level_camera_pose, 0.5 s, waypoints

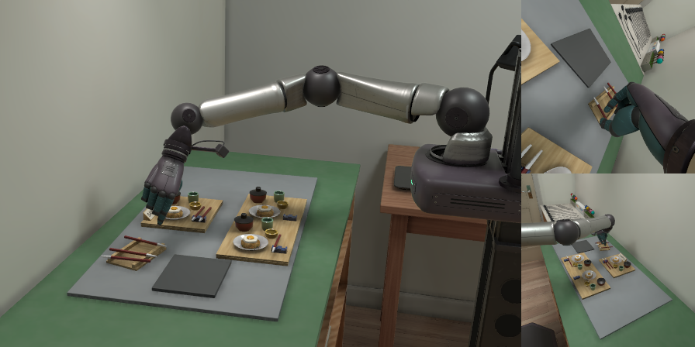R -214 607 1362, -28 95 11, -8 9 -99, 5, tips 15 33 124, 16 60 126, 6 44 74, -10 40 66, -21 39 59. Base. Camera 689, 1 34 94, 100 -3 0
R447652590472595511492509401005t500500500i500500500m500500500r500500500l500500500 B500500500

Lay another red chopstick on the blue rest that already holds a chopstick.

R426658590465592519454500411004
